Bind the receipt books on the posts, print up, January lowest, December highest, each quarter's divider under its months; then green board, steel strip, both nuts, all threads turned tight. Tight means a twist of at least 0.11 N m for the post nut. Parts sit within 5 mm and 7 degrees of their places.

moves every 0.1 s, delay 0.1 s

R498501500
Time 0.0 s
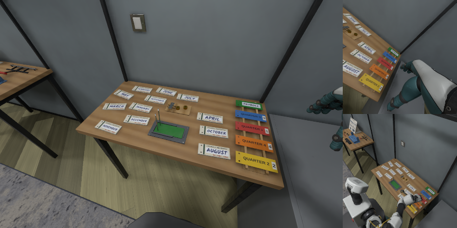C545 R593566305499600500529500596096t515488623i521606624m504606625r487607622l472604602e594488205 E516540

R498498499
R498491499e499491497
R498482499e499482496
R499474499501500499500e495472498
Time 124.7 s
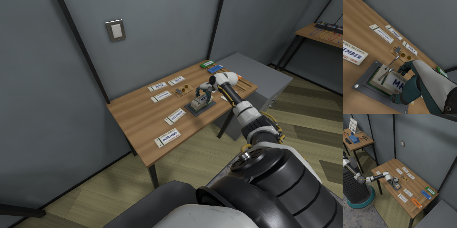C550 R556647410500600499441500581064t515507625i524586626m506586626r490540563l479539557e584597311 E466549

R496462499501510500500r500500502l500500502
R492460499500512500500
R488463498500513500500r500500502
R480469499500513500500
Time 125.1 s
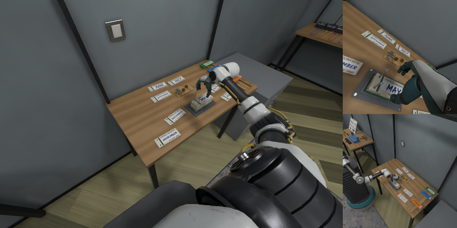C550 R553632410500600500453500588064t515507625i524586626m506586626r491539565l479539559e588593311 E466549

R473477498500513500500
R465487498500513501500
R461492498501513500500
R459496498500512500500
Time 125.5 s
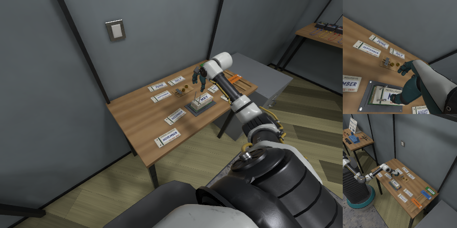C550 R541624409500600500470500595064t515507625i524586626m506586626r491540566l479539559e576601314 E466549

R459496497500512500500
R466497497500510500500
R475498498500507500500
R488500499
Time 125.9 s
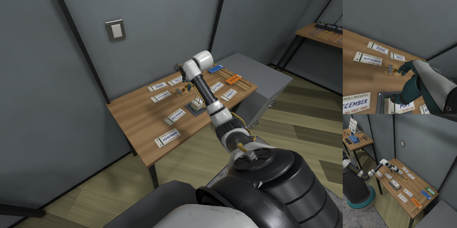C550 R525622409500600500484499599064t515507625i524586626m506586626r491540566l479539559e556609316 E466549

R497501499500501500500
hold
hold
hold
hold
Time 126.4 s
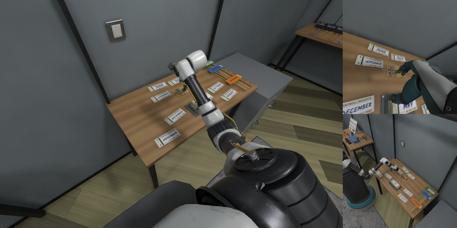C550 R523621409500600500486500599064t515507625i524586626m506586626r491540566l479539559e554609316 E466549

R502502500
R503502500
hold
hold
R502501500
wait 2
B500498501
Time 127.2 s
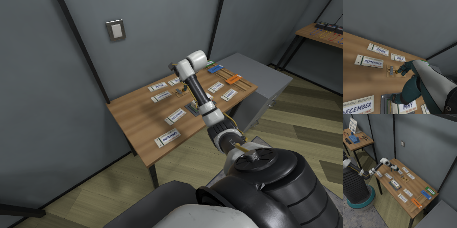C550 R523622409500600500486500599064t515507625i524586626m506586626r491540566l479539559e555609317 E466549

B499494505
B498488511
B498480517
B497473523
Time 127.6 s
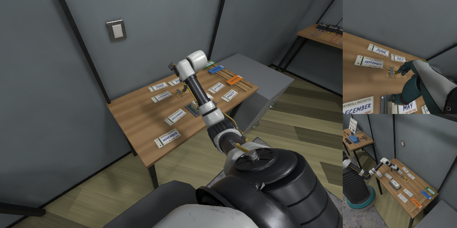C550 R523622409500600500486500599064t515507625i524586626m506586626r491540566l479539559e555609318 E466549

B497467528
B497463532
B498458535
B498454537
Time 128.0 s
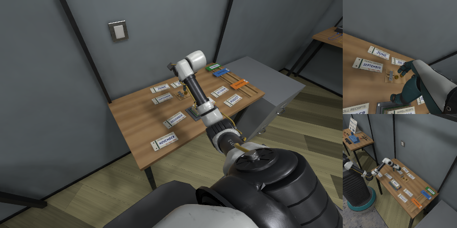C550 R521622409500600500486500599064t515507625i524586626m506586626r491540566l479539559e550610319 E466549

B497451540
B497449541
B496448543
B496447543
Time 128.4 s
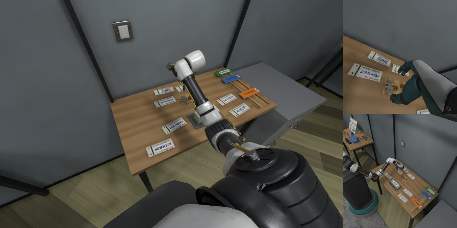C550 R520623407500600500486500599064t515507625i524586626m506586626r491540566l479539559e549610315 E466549

B496448544
B497449544
B498453542
B498455539
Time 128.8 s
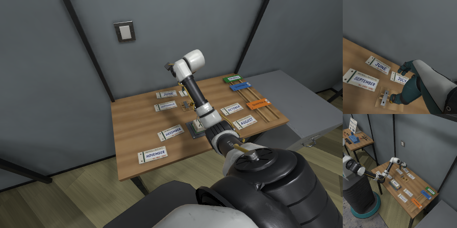C551 R518621404500600500486499599064t515507625i524586626m506586626r491540566l479539559e546610312 E466549

B498459535
B498465530
B498470526
B498476521
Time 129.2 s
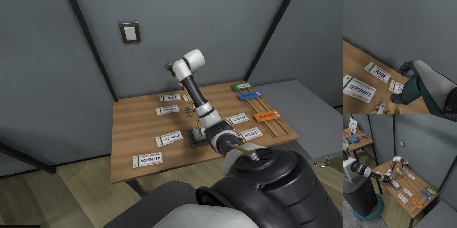C551 R518622404500600500486500599064t515507625i524586626m506586626r490540566l479539559e546610311 E466549

B498483515
R498500497 B499490509
hold
hold
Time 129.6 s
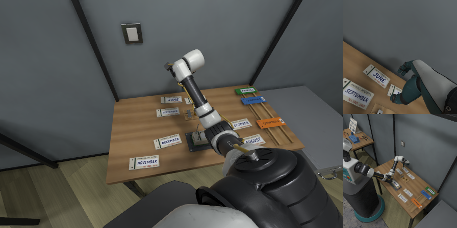C551 R518621404500600500486500599064t515507625i524586626m506586626r491540566l479539559e545610310 E466549

hold
hold
hold
hold
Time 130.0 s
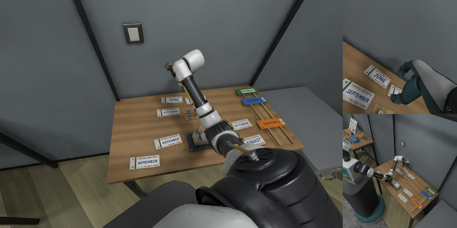C551 R518621404500600500486500599064t515507625i524586626m506586626r491540566l479539559e547610310 E466549

hold
hold
hold
R495510500500501500500
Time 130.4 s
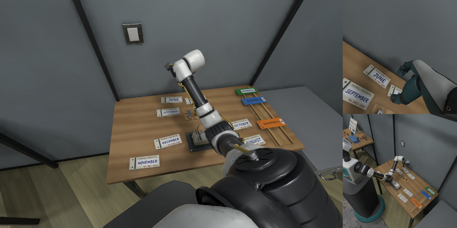C551 R518622404500600500486500599064t515507625i524586626m506586626r491540566l479539559e547610310 E466549

R490523504500502500500
R483538508500503500500
R479546511501504500500
R477551511501504499500
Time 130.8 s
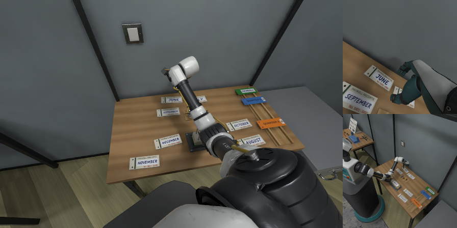C551 R513635408499600500490500600064t515507625i524586626m506586626r491540566l479539559e538613308 E466549

R478549510501504499500
R482542507
R488532504500502500500
R494518501
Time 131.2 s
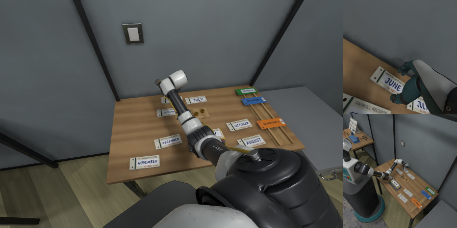C551 R506652412500600500494500600064t515507625i524586626m506586626r490540566l479539559e528614307 E466549

R497506499501501500500
hold
hold
hold
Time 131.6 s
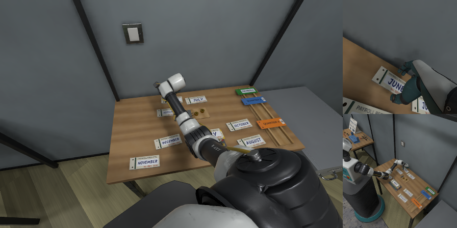C551 R505653412500600501495499600064t515507625i524586626m506586626r490540566l479539559e527614307 E466549

R500500497
R500501498
R500507499
R500513501
R499517500
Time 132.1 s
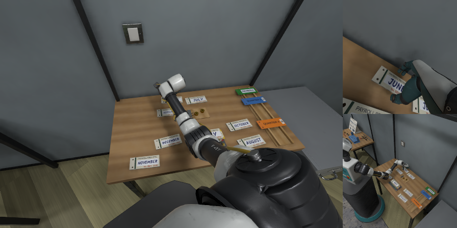C551 R506656413500600500495500600064t515507625i524586626m506586626r490540566l479539559e527614307 E466549

R499515499t500504500i500495500m500495500
R500510497t500509500i500491500
R500504497i500495500m500495500
Rt500503500i500495500m500495500
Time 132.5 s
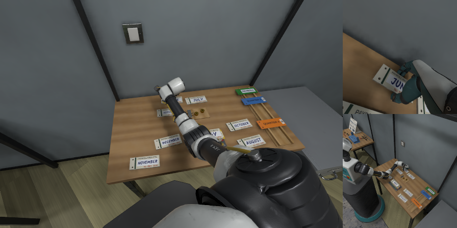C551 R506660414500600501495499600055t515511625i524580626m506582626r490540566l479539559e526614308 E466549

Rt500499500i500499500m500499500
Rt501504499i499496499m500498499r500501499l500500499
Rt501507499i499496499r500500497l501500497
hold
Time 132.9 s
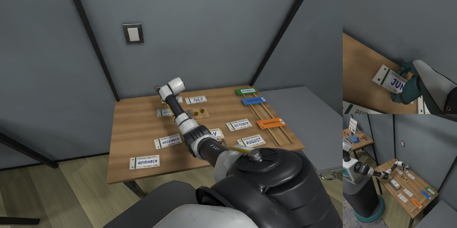C551 R506660414500600500495500600054t515510624i524578625m506579625r491540565l479539558e526613308 E466549

Rt501509500i500496500m500496500r500500497
R500498497r500500497l500500498
R500494497i500495500l500500498
R500487497t500509499r500500497l500500498
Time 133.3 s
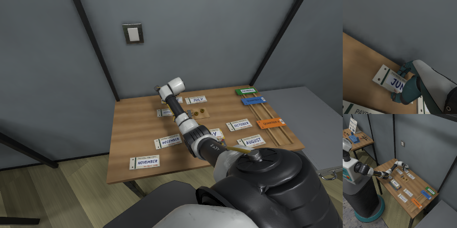C551 R506660413500600500495500600053t515511625i524578625m506579625r491540561l479539555e526614308 E466549

R500482497r500500497l500501498
R500486497
hold
Rm500496499r499501499l500501498
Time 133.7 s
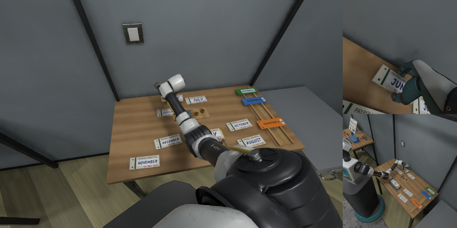C551 R506655413500600501495499600052t515512624i524578625m506579625r491540559l479540553e527613308 E466549

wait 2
Rr500501499
R499499497
R498498496
R497498496r500502499
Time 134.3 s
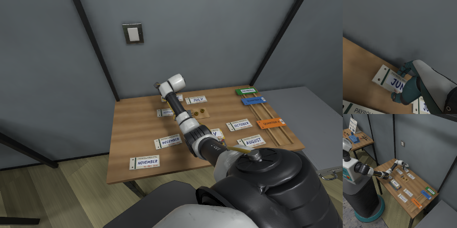C551 R506655413500600501495499600052t515511624i524578625m506579625r490541557l478541552e527613308 E466549

hold
hold
hold
R496490494500501500500
R492480488500502500500
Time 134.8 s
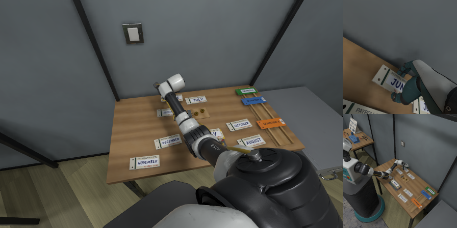C551 R505655413500600500496500600052t515511624i524578625m506579625r490543556l478541552e527614307 E466549

R485471478500504499500
R479469469500505499500
R474468465500506500500
R473468464500506500500
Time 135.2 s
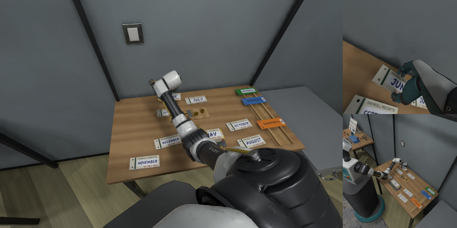C551 R499643405500600501502499600052t515511624i524578625m506579625r490543556l478541552e522617302 E466549

R472468463499506500500
R472468463499505500500
R472468463500505499500
R473469464500505499500
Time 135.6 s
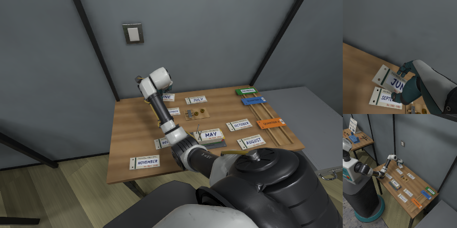C551 R489631391500600501510499599052t515511624i524578625m506579625r490543556l478541552e510618296 E466549

R477475469500504500500
R483482477499503500500
R491490487
hold
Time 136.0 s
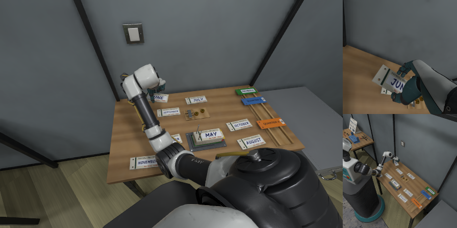C551 R481621381500600500516500599052t515511624i524578625m506579625r490543556l478541552e500617291 E466549

hold
hold
R498500498
hold
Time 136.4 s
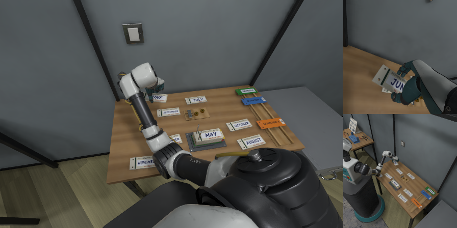C551 R481621380500600500516500599052t515511624i524578625m506579625r490543556l478541552e500617291 E466549

R496501498
hold
hold
hold
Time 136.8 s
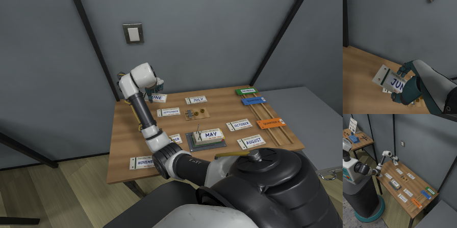C551 R480621380500600500516500599052t515511624i524578625m506579625r490543556l478541552e499616291 E466549

hold
B497498502
B492494504
R500500497501500500500t502509500 B487490507
B483487509
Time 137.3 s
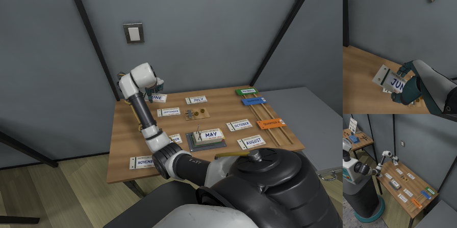C551 R481621380500600500516500599052t515511624i524578625m506579625r490543556l478541552e502617290 E466549

B479484512
B474481514
B471479516
Rt500509500 B467476518
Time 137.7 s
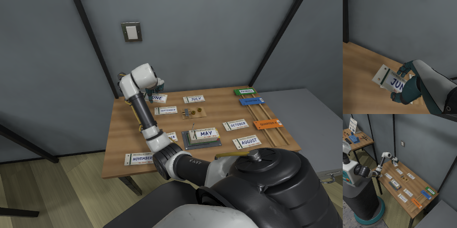C551 R481621380500600500516500599052t516511625i524578625m506578625r490543556l478541552e502617290 E466549

B465474520
B462471522
B460469523
B457467524
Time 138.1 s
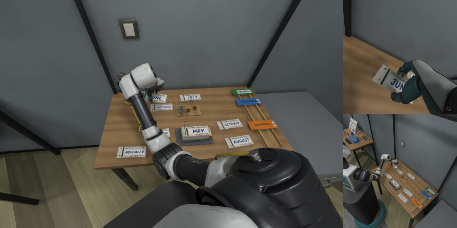C551 R481621380500600501516499599052t515511625i524578625m506578625r490543556l478541552e502617290 E466549

B456467524
B455466525
Rt499509499 B455466525
B455467525
